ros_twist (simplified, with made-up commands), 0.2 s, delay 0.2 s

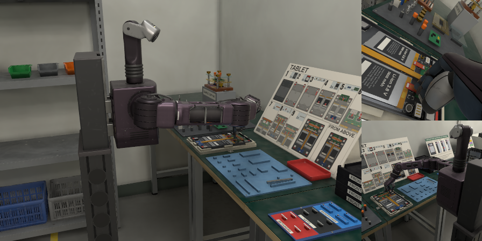R 507 153 36, -13 2 -99, 10 99 0, 0, tips 18 37 68, 14 40 105, 5 37 63, -9 34 56, -18 32 50. Base. Camera -90 -1266 565, 23 93 -28, 97 -24 -2

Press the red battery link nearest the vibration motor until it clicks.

twist: {linear: {x: -0.002, y: 0.001, z: -0.024}, angular: {x: 0.00, y: 0.00, z: 0.00}}
gripper: {position: 0.000}
thumb: {thumb_x: 0.000, thumb_y: 0.000, thumb_z: 0.000}
index: {index_x: 0.000, index_y: 0.000, index_z: 0.000}
middle: {middle_x: 0.000, middle_y: 0.000, middle_z: 0.000}
ring: {ring_x: 0.000, ring_y: 0.000, ring_z: 0.000}
little: {little_x: 0.000, little_y: 0.000, little_z: 0.000}
cmd_vel: {linear: {x: 0.000, y: 0.000}, angular: {z: 0.00}}
